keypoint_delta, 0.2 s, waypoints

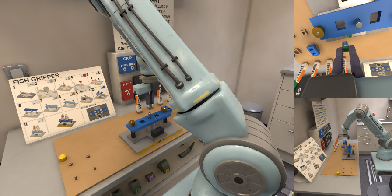R 4 268 629, 1 100 0, -80 1 -60, 12. Base. Camera 410, -2 37 93, 100 6 0

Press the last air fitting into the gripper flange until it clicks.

R458534485492499494507499505 B500500500
